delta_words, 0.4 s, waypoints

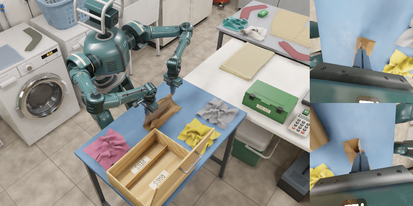R -86 1162 1056, -12 99 12, -72 -17 67, 3. L 70 1164 1235, 0 100 -1, 75 -1 -66, 2. Base. Camera 2084, -3 72 70, 100 4 0

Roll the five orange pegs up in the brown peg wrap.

R right 5 up 3 near 4 tipaway 1 tipleft 1 open 3 L right 5 up 5 near 5 tipaway 0 close 2 B500500500
